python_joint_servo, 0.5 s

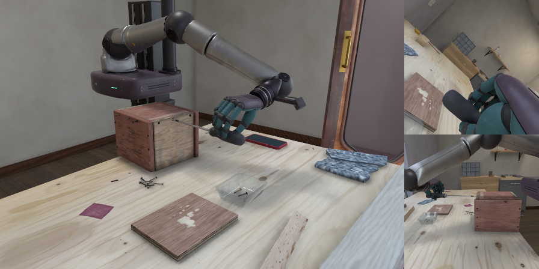R joints -87 80 28 42 89 -106 -63, 191 613 157, 56 -20 -81, 82 -4 57, 23, tips 15 27 124, 21 64 125, 4 65 125, -12 61 121, -28 61 109. Torso joints 742. Camera 825 1052 422, -73 -60 -32, -64 77 0
arm.servo_j([-1.522, 1.390, 0.490, 0.735, 1.546, -1.858, -1.095])
arm.gripper.move(0.023)
arm.move_thumb(0.015, 0.027, 0.124)
arm.move_index(0.021, 0.064, 0.125)
arm.move_middle(0.004, 0.065, 0.125)
arm.move_ring(-0.012, 0.061, 0.121)
arm.move_little(-0.028, 0.061, 0.109)
torso.move(0.742)

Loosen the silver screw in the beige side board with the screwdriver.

arm.servo_j([-1.405, 1.291, 0.604, 0.832, 1.681, -1.739, -1.128])
arm.gripper.move(0.008)
arm.move_thumb(0.016, 0.063, 0.109)
arm.move_index(0.020, 0.043, 0.117)
arm.move_middle(0.005, 0.055, 0.121)
arm.move_ring(-0.012, 0.055, 0.119)
arm.move_little(-0.028, 0.062, 0.109)
torso.move(0.743)
